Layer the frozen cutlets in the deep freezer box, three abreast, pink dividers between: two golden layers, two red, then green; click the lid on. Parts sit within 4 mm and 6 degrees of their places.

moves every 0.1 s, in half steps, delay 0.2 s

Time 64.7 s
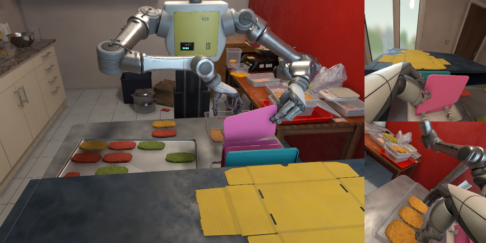C529 R543623491500600500599500515074t511506634i526596636m507596636r490543571e431563488 L578604444431570481485511598000t518455634i524442635m508443634r489453560e649594555

R436496505502462499500 L496478535534494497500t503464480i500521490
R435498517500462500500 L497496537538494496500t502464480i502522489m499514492
R435500526501462502500 L495498537540494495500t502464480
R435502530501462502500 L495498537540492497500t502464480i498521490
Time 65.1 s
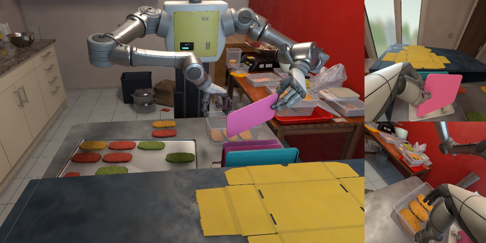C529 R531622489501600500592499538077t511504634i526598636m507598636r490543571e423556489 L577594449433573491481494598000t518455634i520441635m507445634r489453560e654583551

R436500529501460502500 L495496537540492497500t502464480i497519490
R436502529501460502500 L496498539540494495500t501464480i496518491
R435502530503462501500 L496498539540494495500t502463480i493513494
R435504530503462501500 L496502539539494498500t502462480i493510496
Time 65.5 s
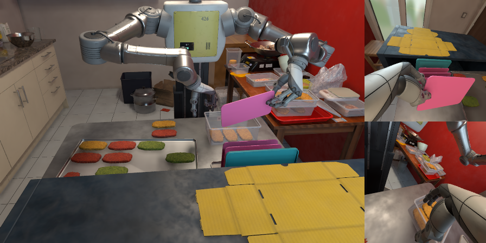C529 R519622495501600500578499562077t511504634i526598636m507598636r490543571e416554492 L577595458434575509475467591000t517456634i529444635m505444635r489453560e655575547

R436508529501462502500e480494509 L497506541539494499500t502462480i494515494
R437512531501460502500 L496514544540492501500t502464480i495519491
R437514531501460502500 L498520547539492504500t501464480
R440516532501462502500 L497526550538494507500t501464480
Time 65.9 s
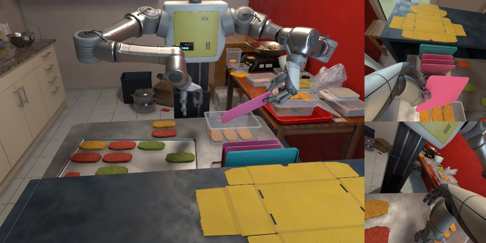C529 R506623500501600501559499581077t511504634i526598636m507598636r490543571e410554495 L576595466435571526470444577000t518455634i526441636m505444634r489453560e655569543

R440520532501462502500 L498530552539494508500t501463480i494517492
R442522531501462502500 L498532552539492508500t501463480
R442524531501460502500 L498534554537492509500t501463479
R442524531501460502500 L497532550535492508500t501463479
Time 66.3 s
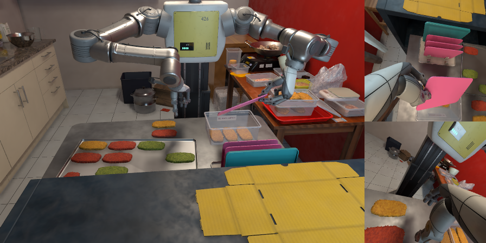C529 R493627506501600501534499594077t511504634i526598636m507598636r490543571e406555498 L576600477430559541469424557000t517456634i528443635m505444634r489453560e655569543

R442524531501462502500 L497528546532492507500t501463479
R447524529501466502500e488504508 L499520536525494506500t501463479
R454526525501470502500e494506505 L499516527518498505500t501463480
R470530516500480500500e498516505 L499510516511498504500t502463480
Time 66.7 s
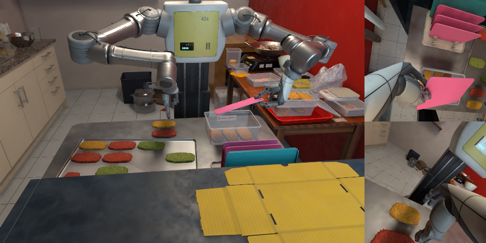C529 R482632512501600502507498600077t511504634i526598636m507598636r490543571e402556500 L575607487424543549471410533000t517456634i529443635m505444635r489453560e656571547

R483534510500490500500e502520504 L498504510505500502500t502463480i492517492
R492526506 Lt502463479
R497514503498498501500 Lt501463480i495519491
Lt501464480i499523489m501511494
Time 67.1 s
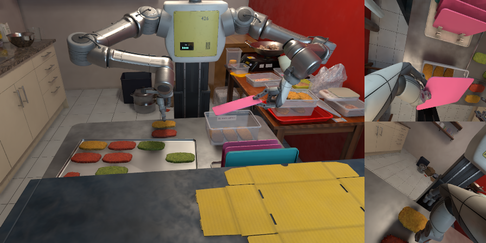C529 R475638516500600502491498600077t511504634i526598636m507598636r490543571e401559502 L575609491422536551473407524000t518456634i526442635m505444634r489453560e656572548

R499500503 Lt501464480i501524488
Lt500464480i499523488
Lt500464480i496520490
L495500503500498500500t500464480i496518491m496514492
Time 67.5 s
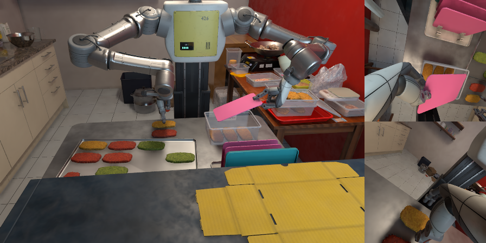C529 R475640516500600502490498600077t511504634i526598636m507598636r490543571e401560502 L575609491422536552473407524000t518456634i524442635m509444635r489453560e656572548

L478502501496496500500t500463480i495516492m496515491
L462510500490494498500t500464480i497518491
L459528501490496493500t500464480i497520490m498514493
L465544501496498491500t500464480i495518491m500516491
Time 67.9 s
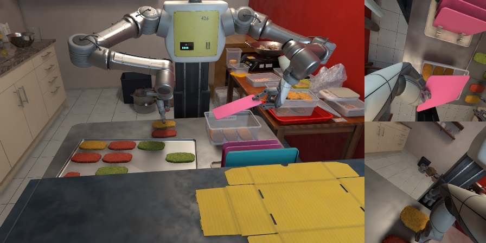C529 R475640516500600502491498600077t511504634i526598636m507598636r490543571e401560502 L574609491422537550472407525000t518455633i523442635m508444634r489453560e656573548

R498500501 L476548500498498490500t500464480m502515492
L482546499498498490500t500463480i494517492
L490538502499498494500t500464480i495519491
L495526503t500465481i497520490
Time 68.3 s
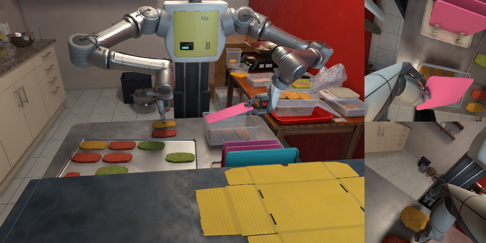C529 R475640516500600502491498600077t511504634i526598636m507598636r490543571e401560502 L567618491423543547467410528000t518455633i526442635m505443635r489453560e653578545

L499512503t499465481
Lt499465481i493516492m499517490
Lt499464481
Lt500464481
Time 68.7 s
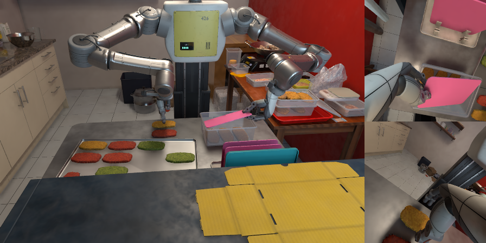C529 R475640516500600502491498600077t511504634i526598636m507598636r490543571e401560502 L566624490424545547464411528000t518455633i529443635m506442636r489453560e652581545

R499502503t500502500i500499500m500498500 Lt499472487i494513495m499514493
R499518503t501505500i500496500m500495500 L497496503499500498500t499490497i498504499m500505498
R499534503503498501500 L495494504497500495500t500500499i501500500m499500500
R499538503t501505500i500496500m500495500 L494492505494500487500t500500499i501499500m499499500
R498530501500498500500t501504500i500496500m500495500 L494492505491500480500t500500499i501499499
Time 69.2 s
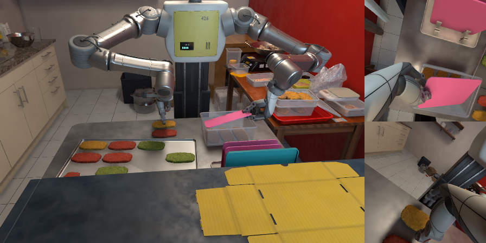C529 R475643516500600502490498600071t512507634i526595636m507594636r490543571e401561502 L566624491424546546463411528000t517457634i528443635m507442636r489453560e652580545

R498522501t501504500i500496500m500495500 L492492506489498476500i500499499m500500499
R499516503t501504500i500496500m500495500 L492492506487498477500t500501500i501497500m500498499
R499510503t501504500i500495500m500494500 L493498508487498477500t499505500i500493501m501493499r500501503
Rt501504500i500495500m500498500 L502500508490498478500t499508500i499493501m501492499r500501506
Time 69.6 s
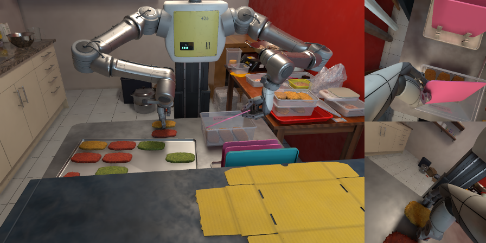C529 R475649516500600503489497599060t512513634i526590636m507588636r490543571e403566502 L565623491431559542451419534002t517459634i529442634m506439636r489453560e651578543

Rt500499500i500495499m500500499 L536500507t499506500i498495500m500495499r500501506
Rt500502500i500499500m500498499 L570496509497500495500t500502501i498498500m500499500r500501505
Rt500506500i499498500m500495499r500501499 L586476511i498499500m500502500r500502504
Rt500508500i499497500r500500497 L580454511r500502504
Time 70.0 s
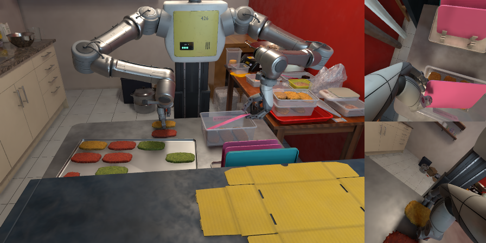C529 R475650516500600502489498599057t512513634i526586635m507587635r490543571e403566502 L570623492438569538442428538017t516466634i527434635m507431635r489455567e651576542

Rt500508500r500500497 L557450509
Rt500508500r500500497 L533458505
Rt500508500r500500497 L514472502
Rt500508500r500500497 L507484501
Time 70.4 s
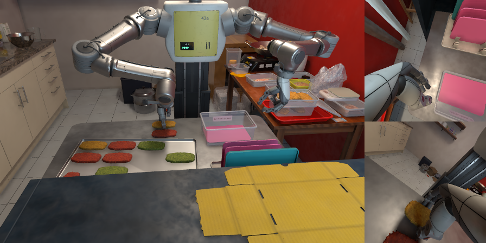C529 R475650516500600502489498599056t512513634i525586636m507586635r490543568e403566502 L584616494439570537442428538016t516465635i526433635m507433635r489457571e660566552

hold
Rt500508499r500501497
L499498503
hold
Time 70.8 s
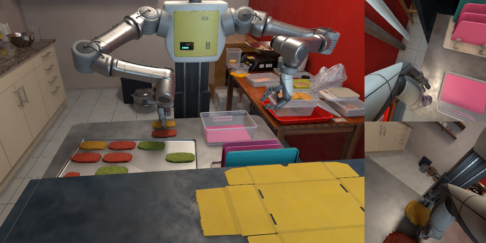C529 R475650516500600502489498599056t513514634i525586636m507586635r490543565e403566502 L586613494439570537442428538016t516465635i526433635m507433635r489457571e661563553

Rt500508500r499501499
R499502503t500508500
Rt500508500r500501499
R499500503t500508500
R499496503t500508500
R499478503t500508500
R501458502t500508499
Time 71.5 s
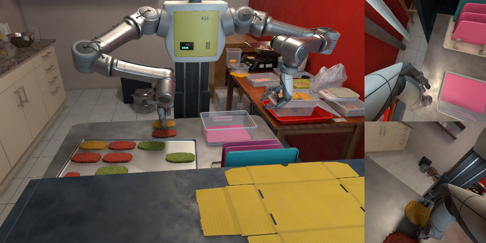C529 R475650516500600502489498599056t513514634i525586636m507586635r489546562e403566502 L586613494439570537442428538016t516465635i526433635m507433635r489457571e661563553

R505440497500504500500t500508499
R513434494500510500500t500508499
R521438488500516500500t500508499
R527448483500520500500t500507499
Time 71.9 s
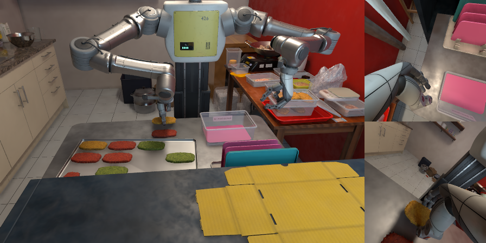C529 R475642516500600502490498599056t513514634i525586636m507586635r489546562e402562501 L586613494439570537442428538016t516465635i526433635m507433635r489457571e661563553

R537456476500526500500t500507500e516476486
R545464473502532499500t499508500i500497500e516480486
R552468469502536499500t499508500
R554470469500538500500t499508499
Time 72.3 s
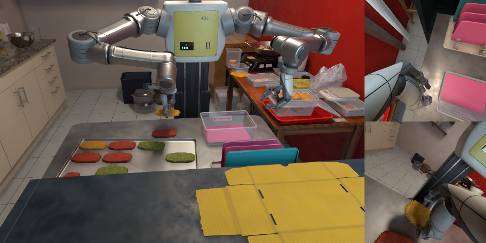C529 R480632513500600502502498600056t513514634i525586636m507586635r489546562e403555500 L586613494439570537442428538016t516465635i526433635m507433635r489457571e661563553

R559472471500540500500t499508499
R560476472499540498500t499508499
R563482475499540498500t499507499
R565486479499540498500t499507499
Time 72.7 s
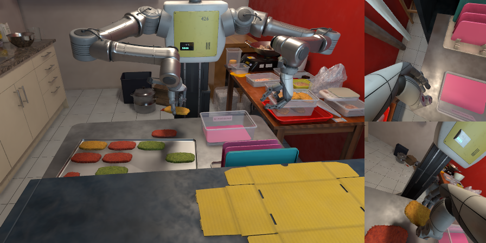C529 R493625505500600503531497595056t513514634i526586636m507586635r489546562e407553497 L586613494439570537442428538016t516465635i526433635m507433635r489457571e661563553

R567492482497538499500t499508499e530498484
R570496485497540499500t499508500
R572500489499540498500t499508500
R572502489499540498500t499508500
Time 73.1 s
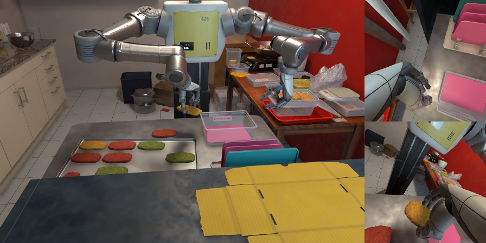C529 R507622500501600503557498582056t513514634i526586636m507586635r489546562e412553494 L586613494439570537442428538016t516465635i526433635m507433635r489457571e661563553

R572502489499540498500t499508499
R572502489499540498500t499508499
R571502491497540499500t499508499
R571502491497540499500t499507499e544508486
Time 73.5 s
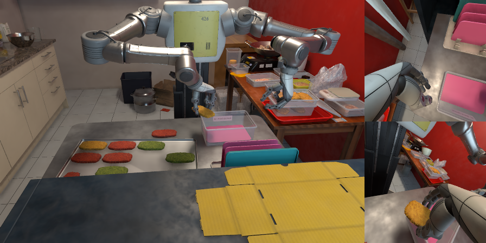C529 R522622497501600502578498563056t513514634i526586636m507586635r489546562e420555490 L586613494439570537442428538016t516465635i526433635m507433635r489457571e661563553

R573502491497540499500t499507499e547512487
R573502491498538496500t499508499e544522491
R565502492498536496500t499508500m500496500
R554502493497532499500t499508500
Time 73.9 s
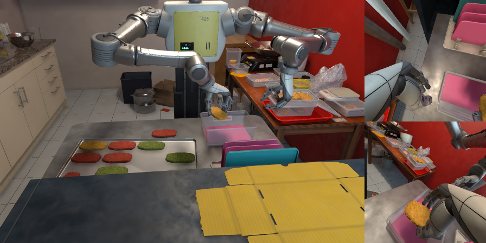C529 R538623494501600502593499538056t513514634i526586636m507586635r489546562e429556487 L586613494439570537442428538016t516465635i526433635m507433635r489457571e661563553

R541500494497524499500t499508499
R530500497497518499500t499507499
R518500501t499507499
R507500501499506498500t499507499
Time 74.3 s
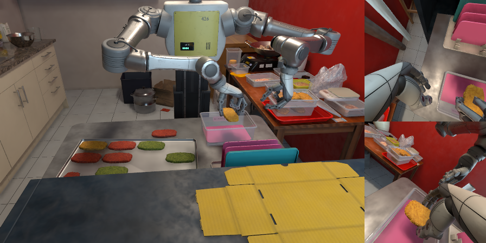C529 R549623492501600502598499518056t513514634i526586636m507586636r489546562e438561486 L586613494439570537442428538016t516465635i526433635m507433635r489457571e661563553

Rt499508499
R499498503t499508499
Rt499507499
Rt499507499
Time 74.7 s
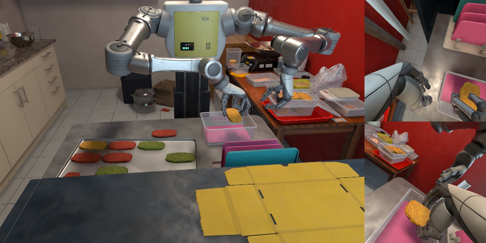C529 R553624492502600501599498511056t513514634i526586636m507586636r489546562e439564487 L586613494439570537442428538016t516465635i526433635m507433635r489457571e661563553

R497502503t499507499
R495520504497500499500t499508499
R496540506t499508499
R496562506t499507500
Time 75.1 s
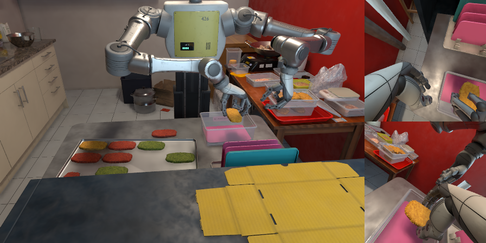C529 R553624492502600501599498511056t513514633i526586636m507586636r489546562e440564487 L586613494439570537442428538016t516465635i526433635m507433635r489457571e661563553

R497572503t499507500
R496566502t499507500
R497552503t499508499
R497536503t499508499
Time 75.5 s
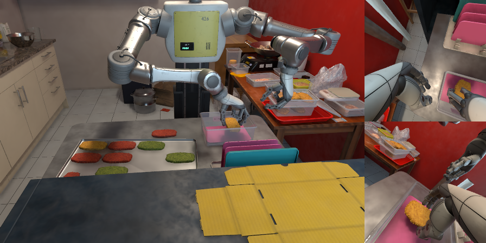C529 R553638492502600500599498511056t513514634i526586636m507586636r489546562e440573489 L586613494439570537442428538016t516465635i526433635m507433635r489457571e661563553

R498524501498500501500t499508499 L497498503
R498512501t499507499
Rt499507499
Rt499508499
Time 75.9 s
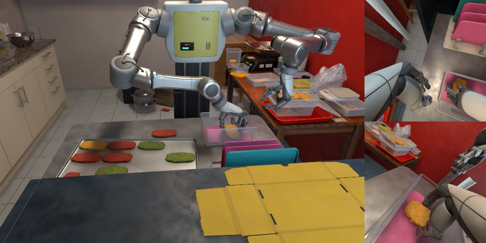C529 R553645492502600500599498511056t513514634i526586636m507586636r489546562e440578491 L586613494439570537442428538016t516465635i526433635m507433635r489457571e661563553

Rt499508499
Rt499506500i500498500m500497500
R497498503t500502500i500499500m500499500
R495496504501500497500t500499500i500501500m500501500
R495494504500500496500
R496494502499500494500t500499500i500501500m500501500
R496496502500500496500t500499500i500501500m500501500
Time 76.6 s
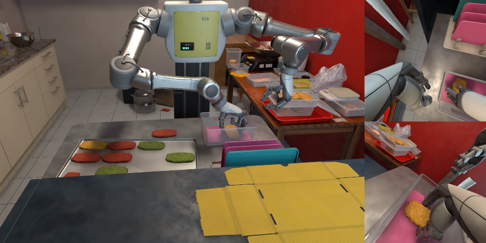C529 R553645492503600500599497511058t512512634i526587636m507587636r489546562e440579491 L586613494439570537442428538016t516465635i526433635m507433635r489457571e661563553

Rt500497500i500504500m500504500r500500501
Ri500504500m500505500r500498505
Rm500503499r500499506
R498498501501500497500t501503500i500498499m500497499r500499508
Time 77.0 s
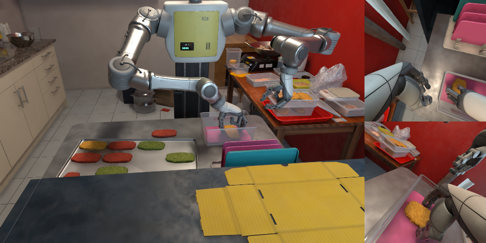C529 R552644492505600500599495511063t512511634i526590636m507590636r489545562e438580492 L586613494439570537442428538016t516465635i526433635m507433635r489457571e661563553

R494494501501500484500t501507501i500494500m500492500
R489490501504500470500t502510501i500491500m500490500
R492488502504500461500t502511500i500490500m500490500
R496490502504500461500t501504500i500495500m500495500
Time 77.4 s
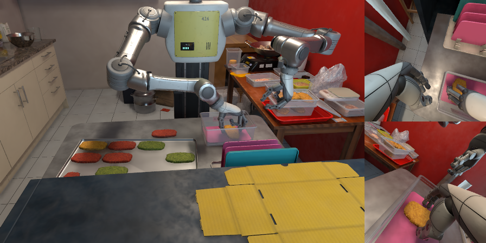C529 R553644492509600501599491511059t512513634i526588635m507588635r489544571e436581493 L586613494439570537442428538016t516465635i526433635m507433635r489457571e661563553

R506494504502500475500t501503500i500496500m500497500
R515500504t500499500i500499500
R520502504501500497500t500505499i499497499m500497499r500500498
R519502502t500507499i499496499m500496499r500500497
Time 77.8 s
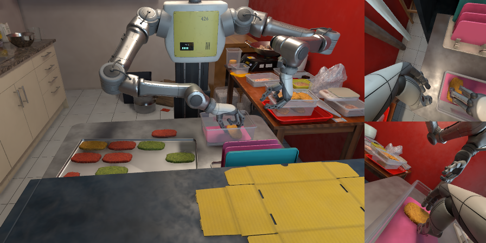C529 R554642492533594503594467511041t514521634i526579635m507578635r489544571e428587498 L586613494439570537442428538016t516465635i526433635m507433635r489457571e661563553

R514500502t500507499m500496499r500500497
R511500504t500505499i500497500r500500497
R506498504t499497501i501502501m500503501r500499503
R505498502
